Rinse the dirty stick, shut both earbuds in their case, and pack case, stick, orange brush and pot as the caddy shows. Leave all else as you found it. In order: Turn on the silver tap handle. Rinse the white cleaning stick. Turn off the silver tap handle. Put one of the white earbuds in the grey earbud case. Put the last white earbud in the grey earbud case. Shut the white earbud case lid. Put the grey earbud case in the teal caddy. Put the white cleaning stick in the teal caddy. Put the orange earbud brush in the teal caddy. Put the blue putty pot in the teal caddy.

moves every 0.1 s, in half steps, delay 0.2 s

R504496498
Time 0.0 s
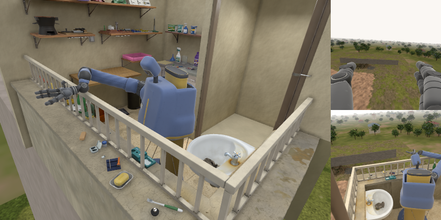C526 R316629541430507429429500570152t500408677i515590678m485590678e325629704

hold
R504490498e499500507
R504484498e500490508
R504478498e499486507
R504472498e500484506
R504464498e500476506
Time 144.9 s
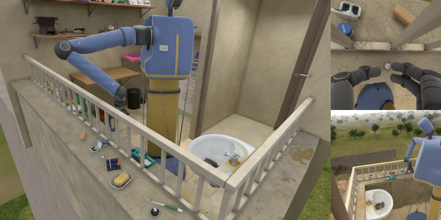C526 R405703580465594493436482574020t500478658i515521660m485521660e349555573

R486518503e462526552
R479524505500498500500e457526561
R477526504e464526559
R484528502497498500500e473524546
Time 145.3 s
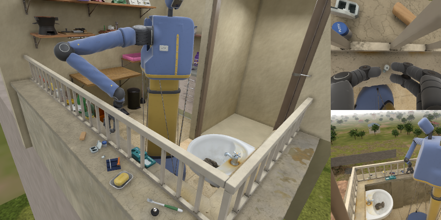C526 R402707581466594493435481574020t500478658i515521660m485521660e345560580

R496524502e483518530
R501516501e488516524
R503510503e489514523
hold
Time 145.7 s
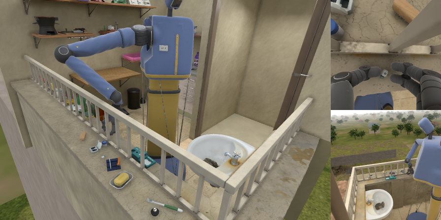C526 R400712580465594492435482574020t500478658i515521660m485521660e342565585

hold
hold
hold
hold
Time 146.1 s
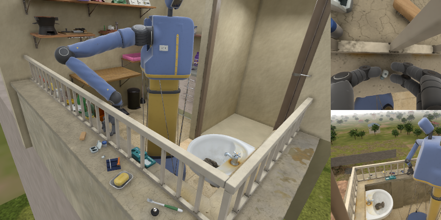C526 R400713581466594492435482574020t500478658i515521660m485521660e341566587

R503500503
R502502504
R500502506
R499502504
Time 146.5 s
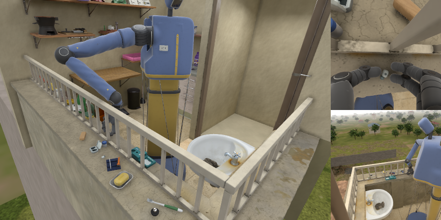C526 R400713581466594492435482574020t500478658i515521660m485521660e341566587

hold
hold
Rt500504500i500496500m500496500
Rt500505500i500495500m500495500
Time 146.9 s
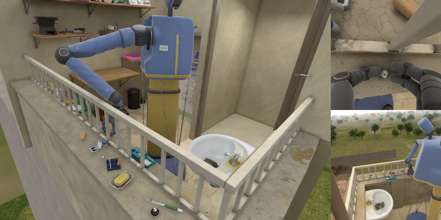C526 R399714581466594492435482574020t500478658i515521660m485521660e341567587

Ri500495500m500495500
Rt500504500i500496500m500496500
Rt500500499i500499499m500499499
Rt500501499i500499499m500498499
